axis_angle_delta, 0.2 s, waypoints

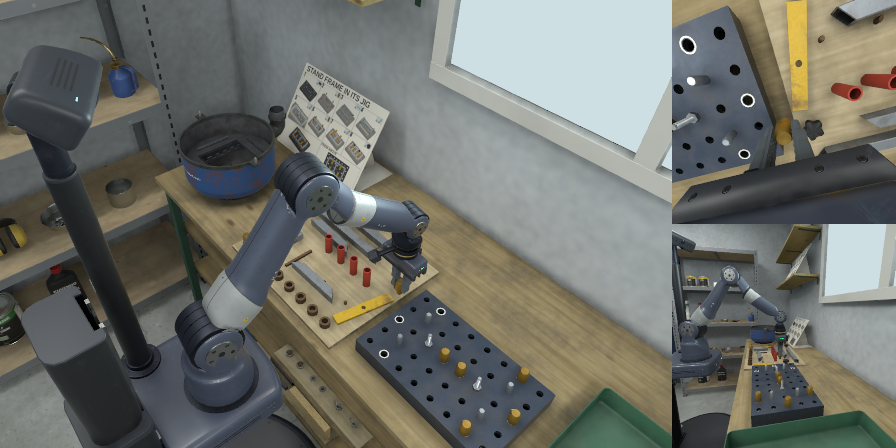R 551 -59 103, 0 0 -100, -1 100 0, 23. Base. Camera -157 -660 1169, 46 56 -68, 78 -63 1

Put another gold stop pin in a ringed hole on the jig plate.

position: 4.6 -8.1 -0.2; rotation: -0.48 -0.47 -0.74 0.5; gripper: 0.0
base: 0.0 0.0 0.0
